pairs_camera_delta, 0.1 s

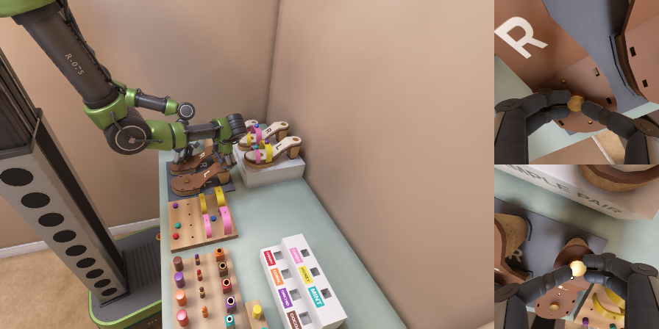R -99 7 986, -5 77 64, 68 50 -55, 13, tips 0 -14 125, 12 16 131, -12 16 131. L -291 -9 1075, -4 76 64, -31 60 -73, 13, tips 0 14 126, 12 -16 130, -12 -16 130. Base. Camera 1539, 5 -76 -64

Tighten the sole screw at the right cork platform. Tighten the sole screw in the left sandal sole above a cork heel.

R: position x=+0 y=+0 z=+0 rotation rx=+0.6 ry=-8.1 rz=-6.6 grip=-13 thumb thumb_x=+0 thumb_y=+20 thumb_z=-15 index index_x=+0 index_y=-20 index_z=-12 middle middle_x=+0 middle_y=-20 middle_z=-12 | L: position x=+0 y=+0 z=+0 rotation rx=+0.0 ry=+0.1 rz=+0.1 grip=-13 thumb thumb_x=+0 thumb_y=-17 thumb_z=-9 index index_x=+0 index_y=+20 index_z=-15 middle middle_x=+0 middle_y=+20 middle_z=-14 | base forward=+0 left=+0 turn_left=+0.0
